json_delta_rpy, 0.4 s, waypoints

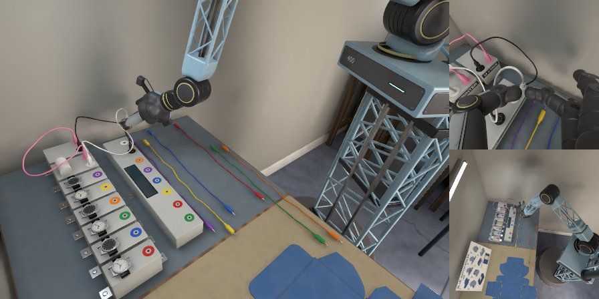R 869 -131 123, 71 -40 -58, -52 -85 -5, 3, tips 0 -16 159, 30 94 176, 0 11 161, -30 95 176. Base. Camera 756 662 612, -22 -76 -61, -97 21 9

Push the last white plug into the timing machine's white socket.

{"arm": {"position": {"x": 27.1, "y": 11.7, "z": -36.9}, "rotation": {"roll": -0.2, "pitch": -0.2, "yaw": 0.1}, "grip": 0.00, "thumb": {"thumb_x": 0.0, "thumb_y": 22.5, "thumb_z": -17.9}, "index": {"index_x": 0.0, "index_y": -0.2, "index_z": 0.1}, "middle": {"middle_x": 0.0, "middle_y": -34.0, "middle_z": -27.0}, "ring": {"ring_x": 0.0, "ring_y": -0.3, "ring_z": 0.1}}, "base": {"forward": -0.1, "left": 0.0, "turn_left": 0.0}}
